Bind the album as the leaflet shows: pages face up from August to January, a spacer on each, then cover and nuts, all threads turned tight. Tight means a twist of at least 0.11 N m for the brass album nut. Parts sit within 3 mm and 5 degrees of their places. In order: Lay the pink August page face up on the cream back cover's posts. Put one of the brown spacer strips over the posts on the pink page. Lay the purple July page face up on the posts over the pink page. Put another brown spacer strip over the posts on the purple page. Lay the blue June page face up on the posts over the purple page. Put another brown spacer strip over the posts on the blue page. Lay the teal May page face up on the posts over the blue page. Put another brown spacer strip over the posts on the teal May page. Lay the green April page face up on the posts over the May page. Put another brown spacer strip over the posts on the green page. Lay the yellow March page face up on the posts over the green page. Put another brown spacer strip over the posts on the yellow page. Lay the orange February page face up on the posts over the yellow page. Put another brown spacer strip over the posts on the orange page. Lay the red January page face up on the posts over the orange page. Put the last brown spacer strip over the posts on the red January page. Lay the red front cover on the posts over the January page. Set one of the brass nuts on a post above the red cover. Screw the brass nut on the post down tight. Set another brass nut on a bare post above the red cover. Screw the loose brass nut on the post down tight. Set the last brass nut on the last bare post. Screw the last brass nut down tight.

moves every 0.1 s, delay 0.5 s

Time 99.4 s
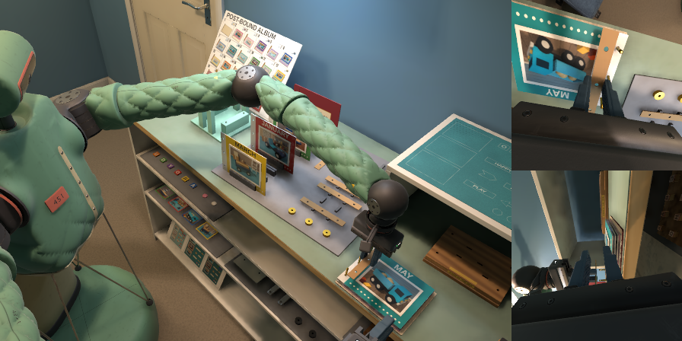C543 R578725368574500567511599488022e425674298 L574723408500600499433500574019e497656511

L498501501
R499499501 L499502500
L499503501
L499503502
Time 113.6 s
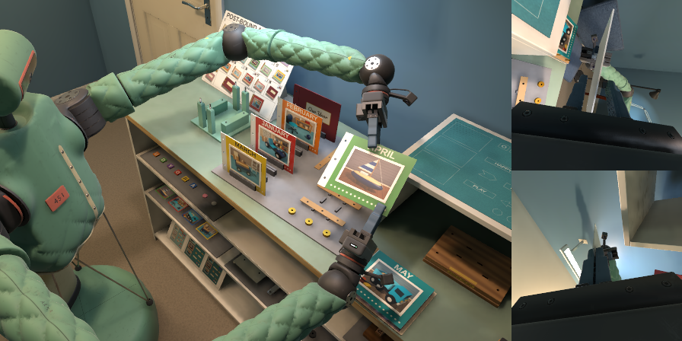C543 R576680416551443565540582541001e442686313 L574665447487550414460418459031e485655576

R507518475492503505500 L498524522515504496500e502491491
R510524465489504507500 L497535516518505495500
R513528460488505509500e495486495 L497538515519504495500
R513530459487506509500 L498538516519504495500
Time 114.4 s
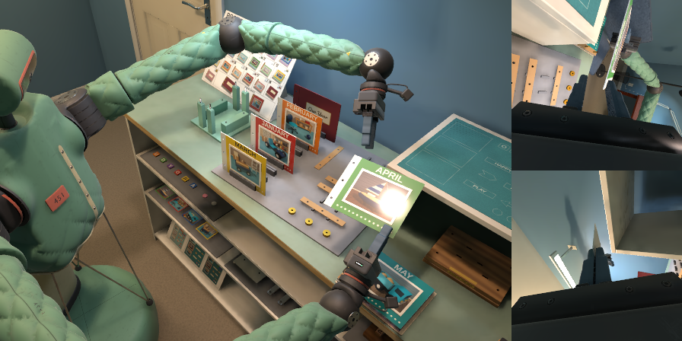C543 R579689404558456569534590528001e438683309 L575675461487569429452433444031e482650579

R511527462488505508500 L498536517519504495500
R508522469490504507500 L498536518519504495500
R505515480493503505500 L498535518519504495500
R503506489496502502500 L498534517518504495500
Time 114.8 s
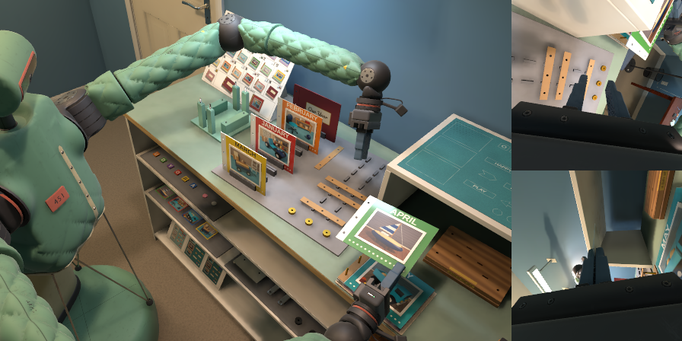C543 R585703387568479570523597507001e434676306 L575692469489586450444453432031e482648578

L498531516517504495500
R499499500 L499525513514503496500e508500481
L499517510510502497500e508501483
L499507506505501498500e507503487
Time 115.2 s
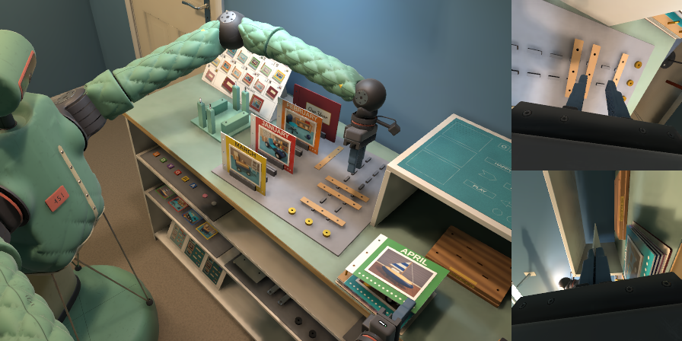C543 R589714372573497568512599491001e433669306 L574708476493597475437477426031e482644574

L498502502502501499500
hold
L499499500
hold
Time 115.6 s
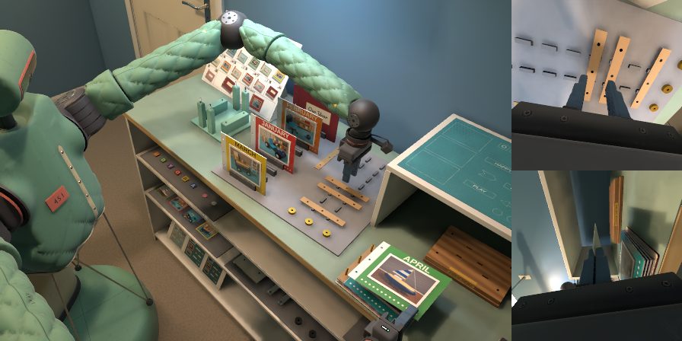C543 R590716370574500567511599489001e433668306 L574721481499600497432497427031e483642570

hold
hold
R499498501 L499498501
hold
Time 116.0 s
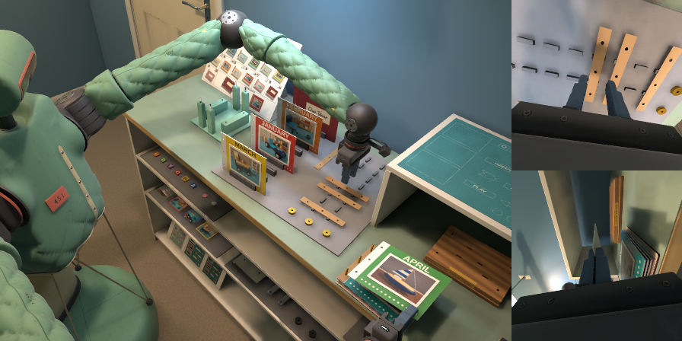C543 R590715370574500567511599489001e433668306 L574722482500600500431500427031e483641569

R498499501 L499499501
R498499501
hold
R499498501
R497499503 L500503501
R494499505 L500508501
R492500507 L500516501
R490501509500501500500 L501520500
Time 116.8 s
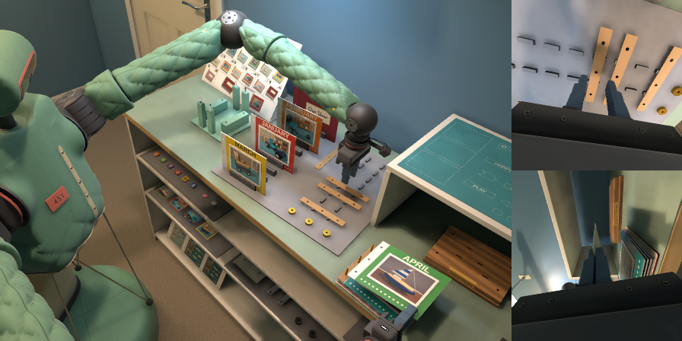C543 R590716371574500567511599489001e433668306 L574722483500600500431500427031e483642570

R491501509 L500519500
R493500507 L499513500
R496500504 L499506501
R498500501 L499502501500500500500
R499500500 L499501500
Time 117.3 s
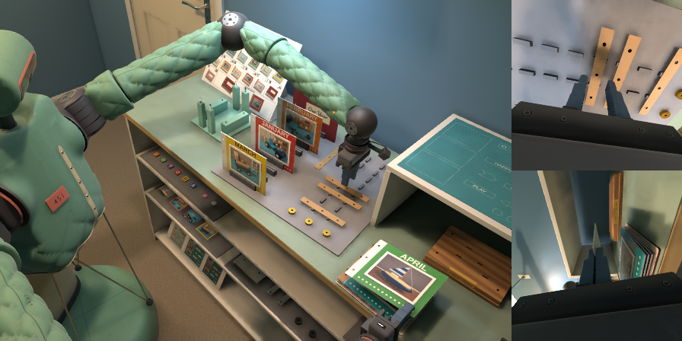C543 R588716372574500567511599489001e432669305 L575726483500600500431500427031e484643569

R499502501 L499501500
R499503501
R499503500 L499499501500500500469
R499502500 L499499500
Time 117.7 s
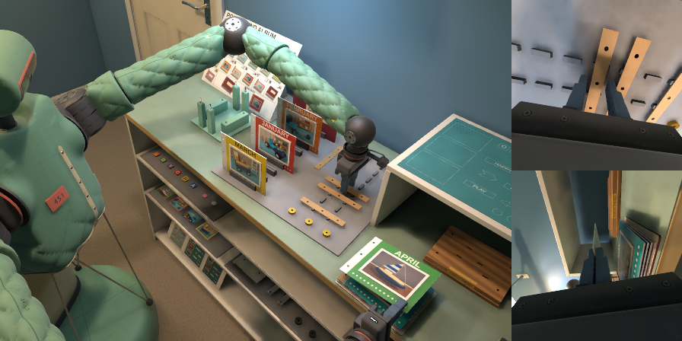C543 R586717375575500566511599488001e431670303 L575733483500600500431500427031e485647569

R499502500
R498501501 L499499500
hold
hold
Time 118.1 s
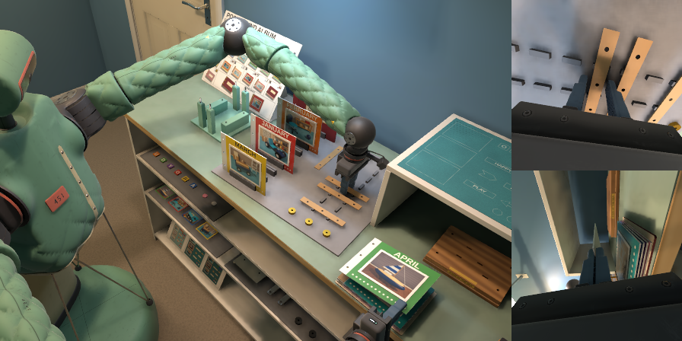C543 R586718375575500566511599489001e431671303 L575733483500600500431500427031e485647569

R499498501
hold
hold
R499503501 L499492501
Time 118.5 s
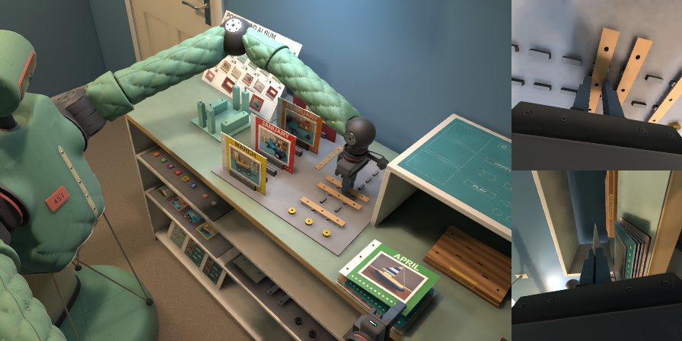C543 R586720375575500566511599488001e431672303 L575734483500600500431500427019e485647569

R499507501 L498484500
R498510500 L493475494500504500500e502493490
R498510501499500500521 L485472487500509500500
R498507501 L477478478500514500500
L472490474500517500500
R499498500499500499500 L473496471500519500500
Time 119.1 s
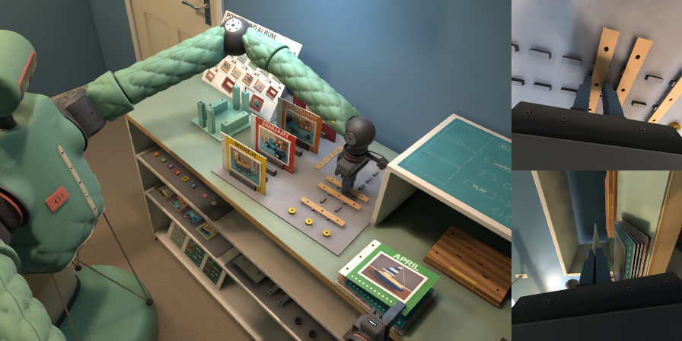C543 R586720375575500566511599488001e431672303 L575733483500600500431500427019e485647569

R498498500 L478498471500519500500
R495499497 L487498470500519501500e512505475
R491498493 L496498469500519501500
R486498488 L501497469500519500500
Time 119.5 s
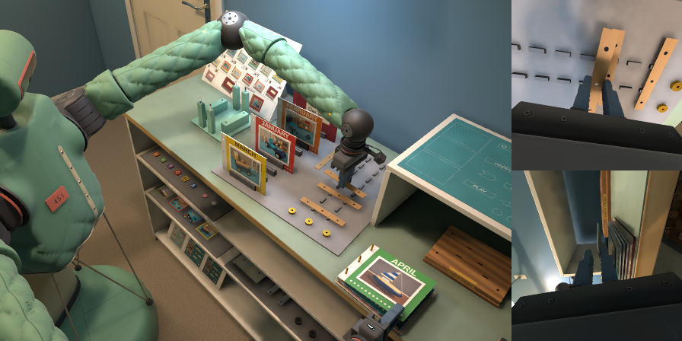C543 R586724375575500566510599489022e432674304 L570724478500600500423500436019e483642569

R484498485 L502497470499519500500
R484498487 L503497470499520500500
R488498491 L504497470500520499500
R493499496 L506497471500519499500
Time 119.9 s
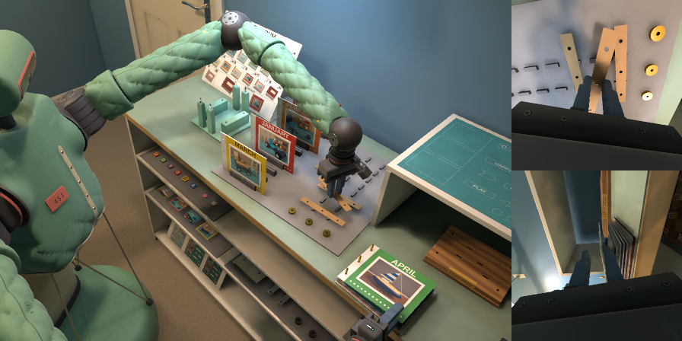C543 R585724375575500566511599488022e431674303 L561723466500600500409500459019e485641565

L506498471500519500500e512511464
R499499501 L507498470499519500500
L507497470500519500500
L508497471500519500500
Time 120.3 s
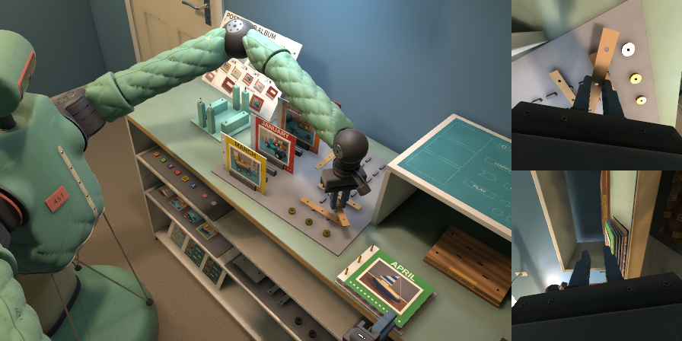C543 R579724370575500566511599488022e426673298 L562722452499600500401499487019e489643555

L509497471500519499500
L510497471499520499500
L509498470499519500500
L509498470500519500500
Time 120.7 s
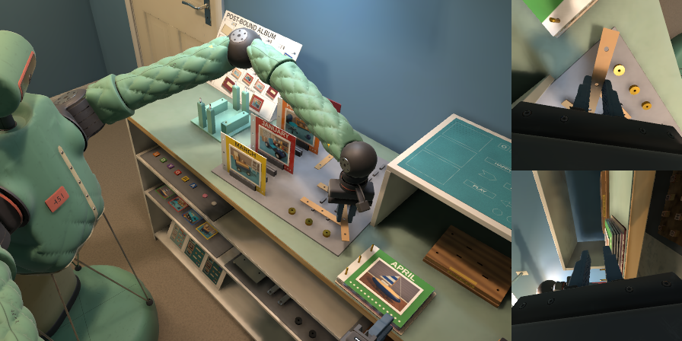C543 R578724368575500566511599488022e424673297 L564722439500600500401500515019e492645543

L509498471500519499500
L509498472500518499500e504515457
L508499475500516500500
L505502482500512500500
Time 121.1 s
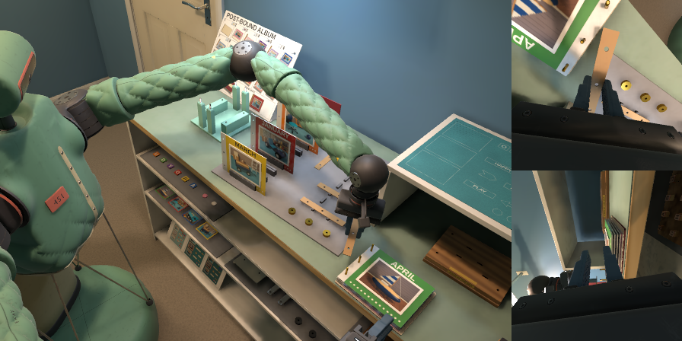C543 R578724368575500566511599488022e424673297 L568721427500600500409500542019e495649530

L503506491499507499500
L501504498499503499500
hold
hold
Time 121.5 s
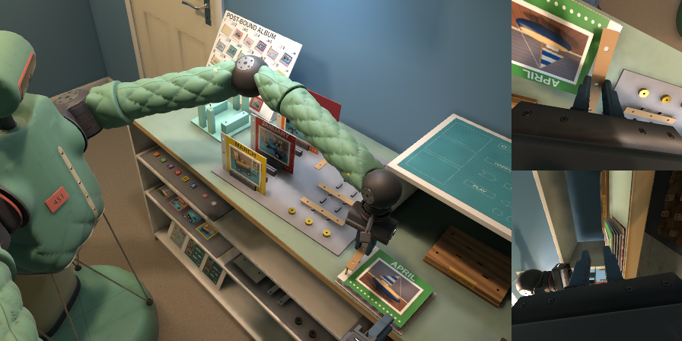C543 R578725368575500566511599488022e424673297 L572721414500600500424500565019e497653516

L499498501
hold
hold
hold
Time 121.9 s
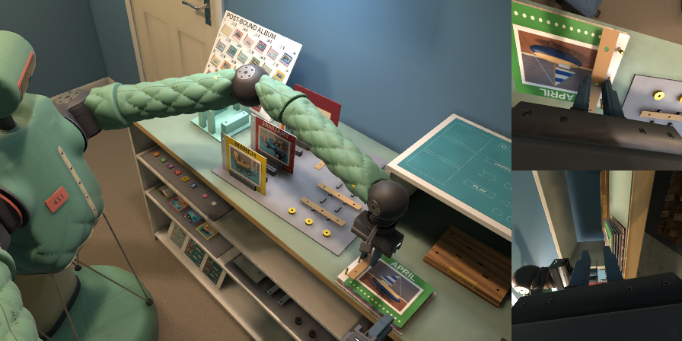C543 R578724368575500566511599488022e424673297 L574723408500600500433500574019e497655510

L500498503
hold
L499498502
hold
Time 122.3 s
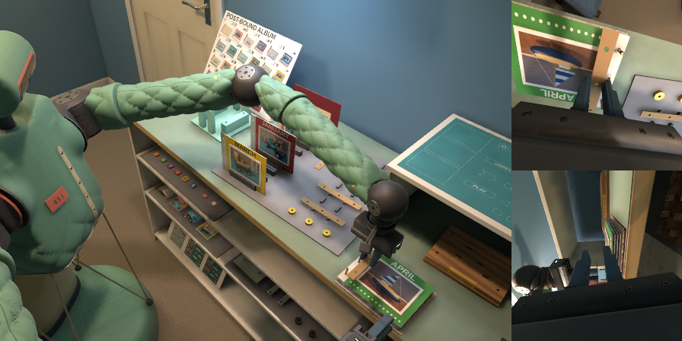C543 R578724368575500566511599488022e424673297 L574723408500600500433500574019e497655510

hold
L497499503
L494499506
L492499509
L491499510501500501500
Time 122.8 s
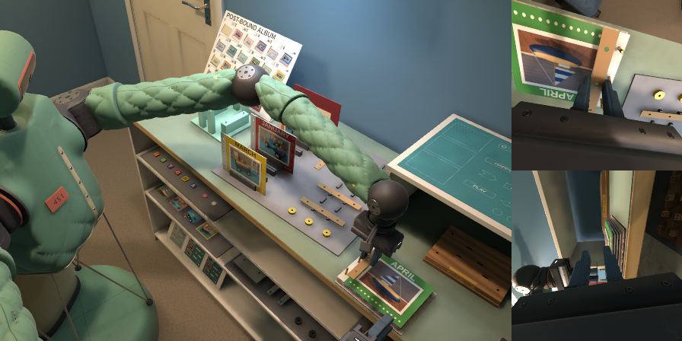C543 R578724368575500566511599488022e424673297 L574723408500600500433500574019e497655510

L492500509
L493500507
L496500505
L498500502
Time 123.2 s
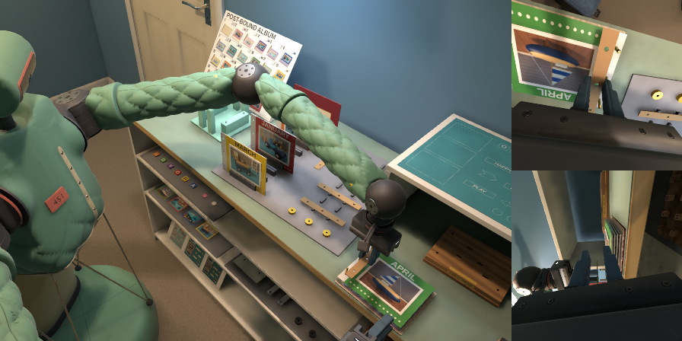C543 R578724368575500566511599488022e424673297 L573723410500600500432500574019e497655512

L499502501
L499503501
L499503501
L499503501
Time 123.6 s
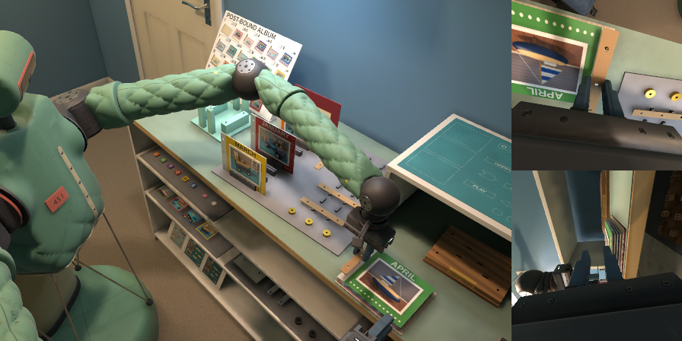C543 R578724368575500566511599488022e424673297 L570724413500600501433499574019e497654516

L499503501
L499503502
hold
hold
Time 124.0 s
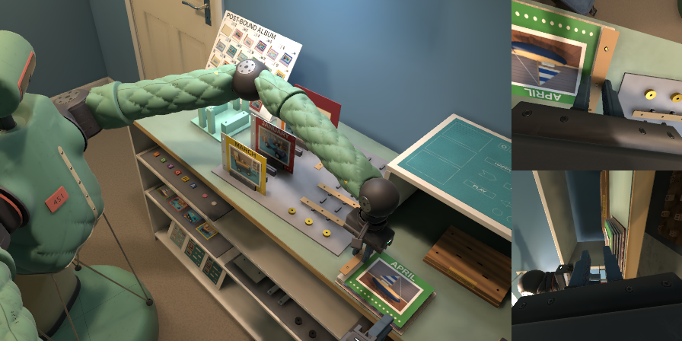C543 R578724368575500566511599488022e424673297 L570725413499600501433499574019e497655516

hold
hold
hold
L498498500
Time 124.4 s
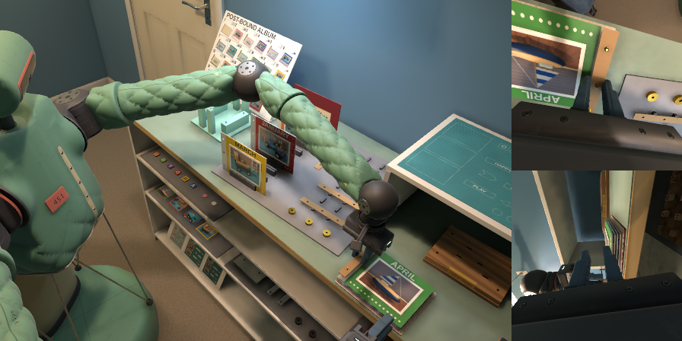C543 R578724368575500566511599488022e424673297 L570727413499600501433499574019e497656517

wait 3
L499501502
L499505502
L499507502
L499507501499500500512
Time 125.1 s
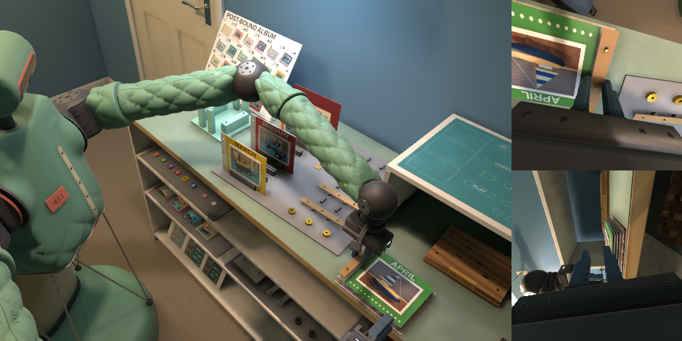C543 R578724368575500566511599488022e424673297 L570727413499600501433499574019e497656517

hold
hold
L499498501
L499498501
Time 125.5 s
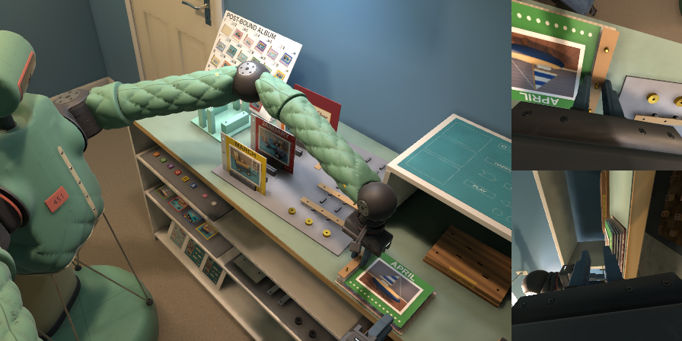C543 R578724368575500566511599488022e424673297 L570729413499600501433499574019e498656517

L499492501
L498483502
L494472507499497500500e498491499
L487465513498493500500
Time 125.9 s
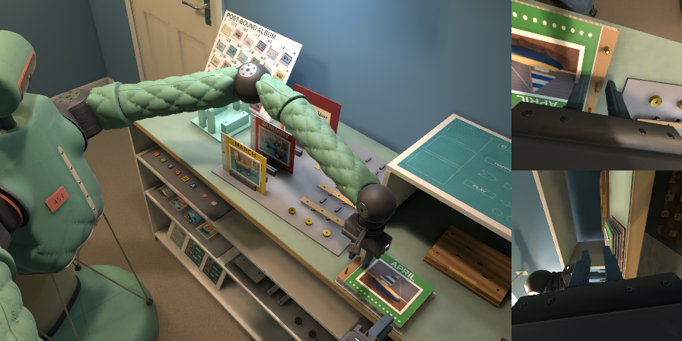C543 R578724368575500566511599488022e424673297 L570730413499600500433500574031e498658517

L477467523496488499500
L469476531495484500500
L465481536494481500500
L464482535494480501500
L464482535494480501500e486489547
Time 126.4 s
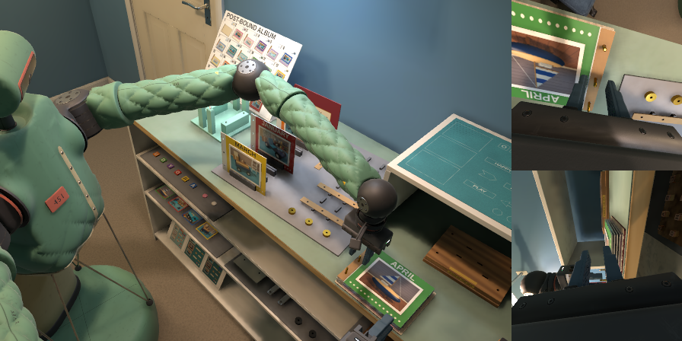C543 R578725368575500566511599488022e424673297 L569725414499600500431500573031e497654519

L464481534494481501500e483487545
L465481534494481500500e482491545
L465481535494481500500e481494544
L465482536495481501500
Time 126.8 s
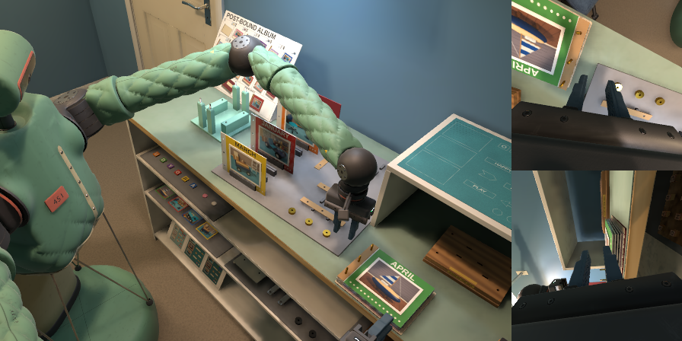C543 R578724368575500566511599488022e424673297 L558714425501600493418505557031e493645539

L465481536494481501500
L465482535494481500500
L465482535494481500500e474497541
L465482535495481501500e473497539
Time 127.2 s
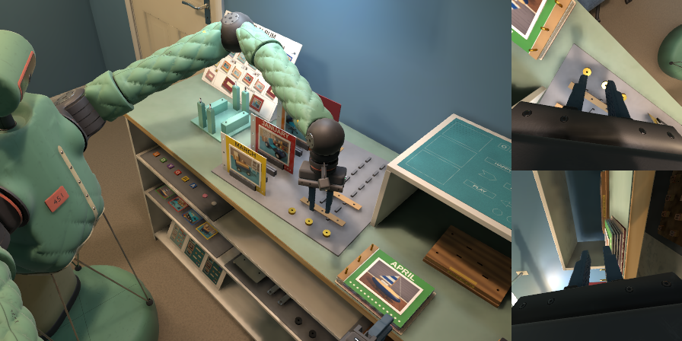C543 R578724368575500566511599488022e424673297 L543707439504599485405509531031e485638561

L466483535495481501500e472500538
L466486535494481500500e471504538
L465489535494481500500e470508539
L465492536494481500500e469510538
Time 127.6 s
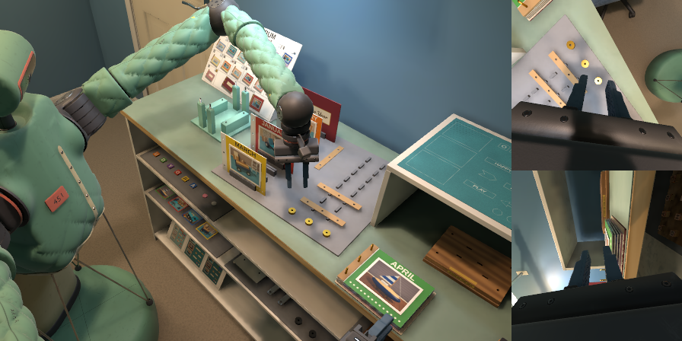C543 R578724368575500566511599488022e424673297 L529700454509597478401510502031e474635582

L465495536495481501500e469513536
L466496535495481501500e469516535
L466497534495481500500e468519535
L467497533495482500500e469520531
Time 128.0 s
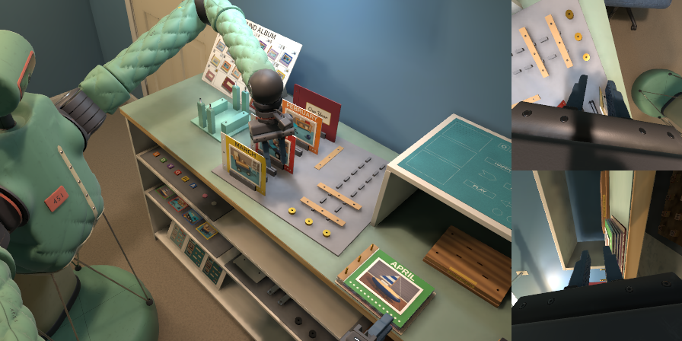C543 R578724368575500566511599488022e424673297 L516693469516595474404509474031e460634601

L469497531495483500500e471521527
L477498523496488500500
L486499514498492501500
L494499505
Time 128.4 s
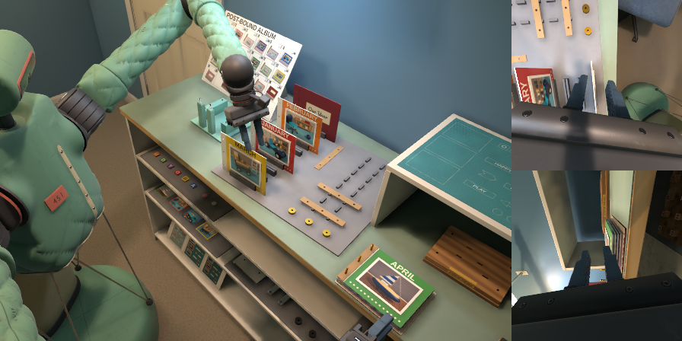C543 R578724368575500566511599488022e425673297 L502691484523593471415505448031e445639619

L497498501
hold
hold
hold
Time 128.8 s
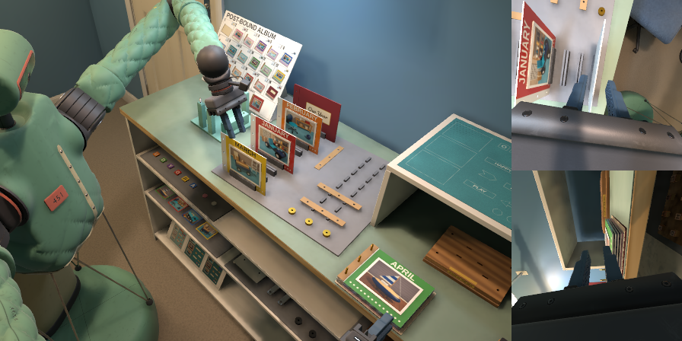C543 R577724369575500566511599488022e425673297 L490690497531591470429501429031e432648632

hold
L499499498
hold
hold
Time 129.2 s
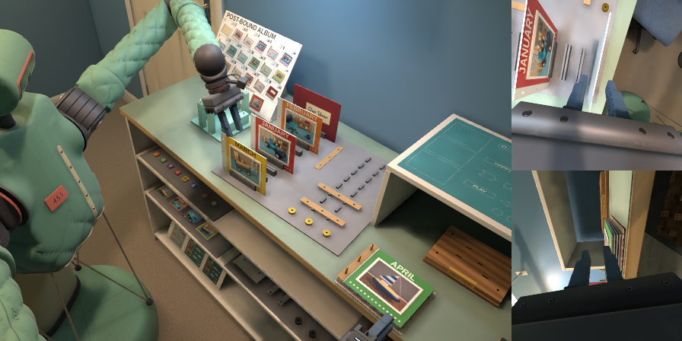C543 R578725368575500566511599488022e425673298 L489691498530591471431500427031e430650633

L499498499
hold
hold
L501504498
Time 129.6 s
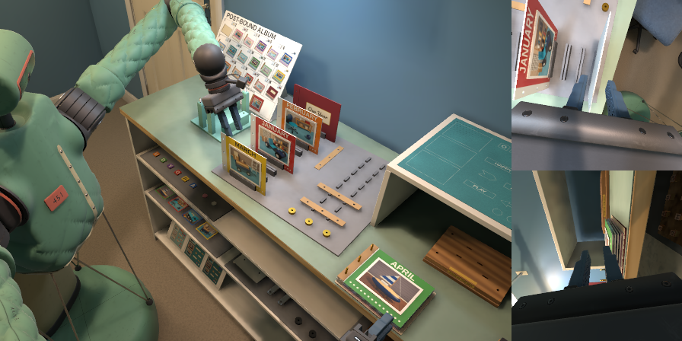C543 R578724369575500566511599488022e425673298 L488691498530591471431500427031e430650633

L503510496
L505518493
L507522491
L506520493e513497491
L504514495500500499500
hold
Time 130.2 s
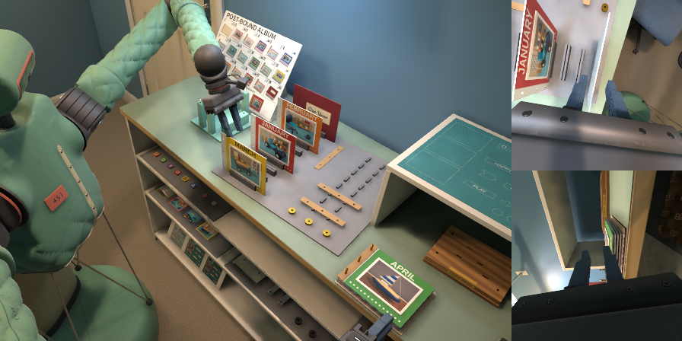C543 R578724369575500566511599488022e425673297 L489691498530591471431500427031e431649633

L499501499
hold
L499499499500500500469
hold
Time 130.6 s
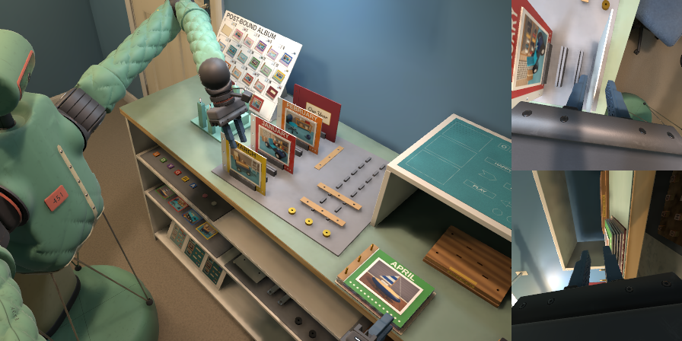C543 R578725369575500566511599488022e425673298 L492700495530591471431500427031e435650630

hold
hold
hold
hold
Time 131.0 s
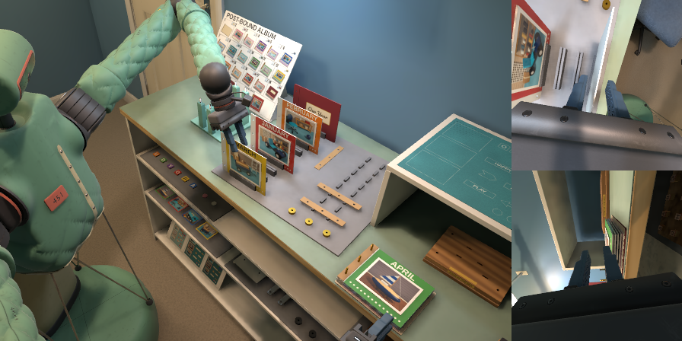C543 R578724369575500566511599488022e425673297 L492702494531591471431500427031e436650630

hold
hold
L499491500
L499482500
L499468499
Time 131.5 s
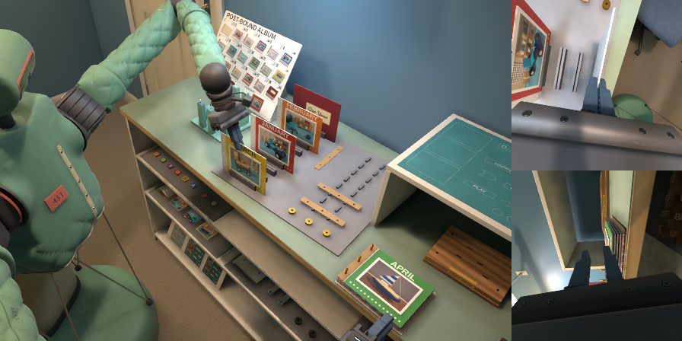C543 R578724369575500566511599488022e425673297 L492702494531591472431501427001e436649630

L498456499e500483493
L498447499e499480492
L499442499e499478491
L499441499e500478490
L503444497499500501500e503478488
L516459490496500504500e512482484
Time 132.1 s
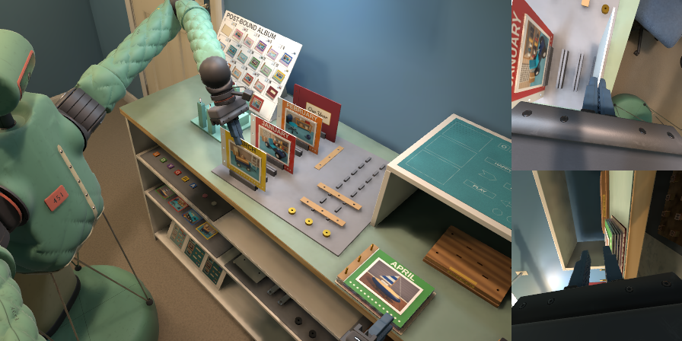C543 R578724369575500566511599488022e425673297 L493695494531591471431500427001e435648630

R499498500501500500509 L532475481492499506500
R499495504502499499500 L543491475488499508500
R498491509503499498500 L547499473487499509500e533500477
R495482519506498495500 L548502473487500510500e534502475
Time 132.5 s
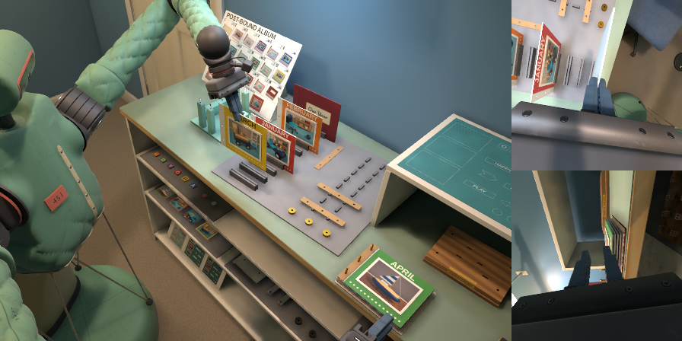C543 R578724368575500566511599488022e425673297 L492673494531591471431500427001e433639628

R492473526510496493500 L548502472486500510500e536505473
R491466532512495492500 L547503472486499509500e537509473
R491463536513495491500 L548502472486499509500e538511472
R490463538514495490500 L547503473486499509500e539515470
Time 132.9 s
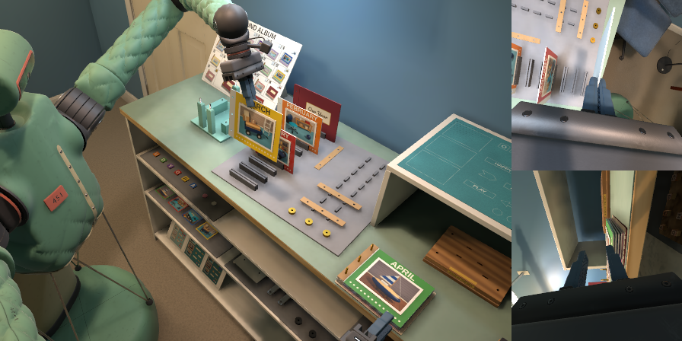C543 R578724369574499567511599489031e425674298 L504661487523590462432487427001e439634621

R490464538515494490500 L548503473486499509500e539516467
R490463538515494490500 L549502473486499509500
R490463537514494491500 L549501472486500510500
R491466533513495491500 L548501473487500510500
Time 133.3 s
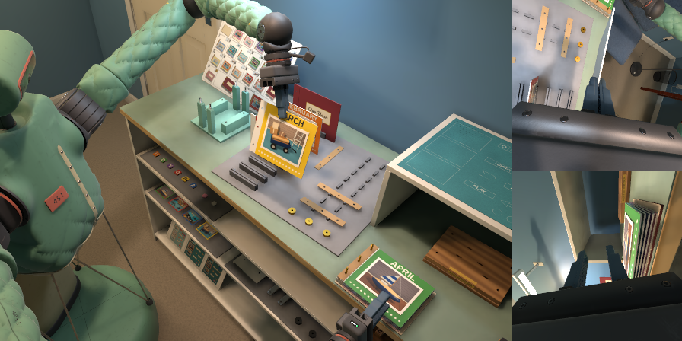C543 R576714379570485569520598502031e426678298 L524662475510584446437464432001e452636611

R491469529512496492500 L547501473487499509500e538524458
R493477521509497494500 L545501474487499509500e535525458
R495485513505498496500 L541500476488499508500e533525458
R497492504503499498500 L530499482491499506500
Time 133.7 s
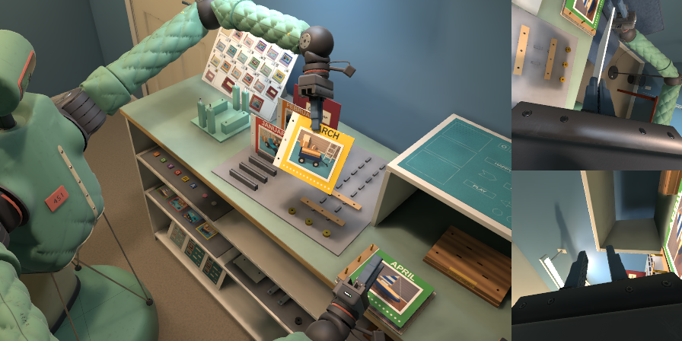C543 R573700395561462569532592523031e430684301 L544664464499573431444443440001e465641599

L517499488494499503500
L507499495
hold
hold
